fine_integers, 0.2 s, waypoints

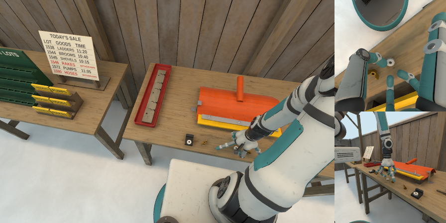R 355 -124 34, 0 0 -100, 100 0 0, 33, tips 0 -24 132, 113 -37 129, 15 20 132, -15 20 133, -113 -37 129. Base. Camera 9 200 833, 52 10 -85, 20 -98 0
35470,-12374,3391,-22205,-22204,20,3342,0,-2443,13224,11271,-3689,12924,1454,1991,13222,-1485,2018,13270,-11271,-3688,12924,0,0,0

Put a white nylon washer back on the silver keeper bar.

35446,-12423,1946,-22203,-22199,24,3367,0,-2462,13238,11260,-3696,12934,1477,2010,13239,-1494,2048,13286,-11259,-3695,12934,11,-6,0
